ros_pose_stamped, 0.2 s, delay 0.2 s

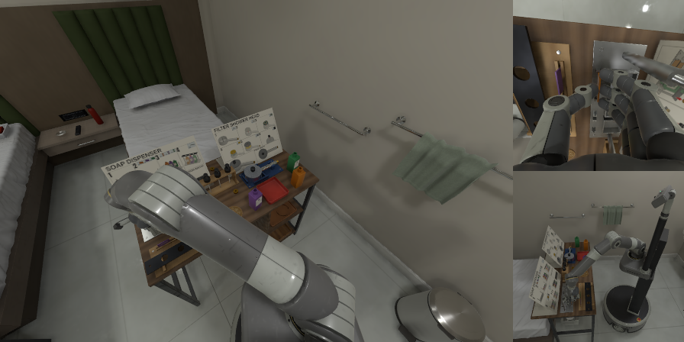R 421 572 53, 7 4 -100, 86 51 8, 0, tips 0 -12 176, 30 10 178, 0 11 178, -30 10 178. Base. Camera 19 150 823, 67 -6 -74, -8 -100 0
pose: {position: {x: 0.4211, y: 0.5720, z: 0.0530}, orientation: {x: 0.494, y: 0.869, z: 0.033, w: 0.021}}
gripper: {position: 0.0000}
thumb: {thumb_x: 0.0000, thumb_y: -0.0116, thumb_z: 0.1759}
index: {index_x: 0.0303, index_y: 0.0101, index_z: 0.1776}
middle: {middle_x: 0.0000, middle_y: 0.0114, middle_z: 0.1779}
ring: {ring_x: -0.0303, ring_y: 0.0104, ring_z: 0.1781}
base: {forward: 0.0000, left: 0.0000, turn_left: 0.000}

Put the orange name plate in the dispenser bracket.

pose: {position: {x: 0.4211, y: 0.5724, z: 0.0448}, orientation: {x: 0.494, y: 0.869, z: 0.033, w: 0.021}}
thumb: {thumb_x: 0.0000, thumb_y: -0.0086, thumb_z: 0.1748}
index: {index_x: 0.0303, index_y: 0.0104, index_z: 0.1771}
middle: {middle_x: 0.0000, middle_y: 0.0088, middle_z: 0.1768}
ring: {ring_x: -0.0303, ring_y: 0.0084, ring_z: 0.1771}
base: {forward: 0.0001, left: 0.0000, turn_left: 0.000}
